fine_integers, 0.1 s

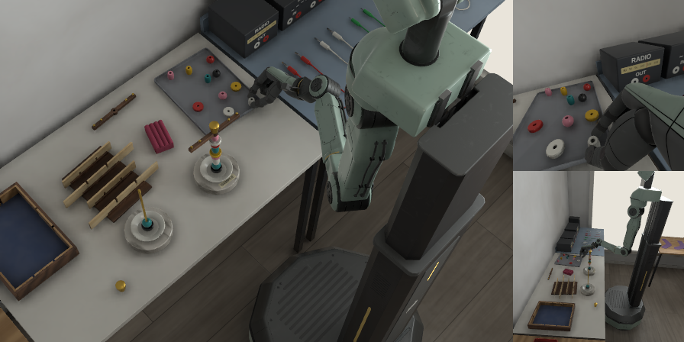R 562 -147 32, 38 58 -72, 84 -55 0, 7, tips 19 33 148, 22 67 150, 8 52 86, -13 48 76. Base. Camera -325 785 1726, 35 -38 -85, -71 -70 2
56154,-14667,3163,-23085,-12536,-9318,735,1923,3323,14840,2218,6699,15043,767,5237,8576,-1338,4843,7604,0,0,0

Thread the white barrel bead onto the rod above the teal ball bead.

56131,-13741,5744,-23089,-12554,-9318,0,2044,4315,14645,2382,5608,14689,767,5239,8162,-1339,4845,7356,-1,0,6
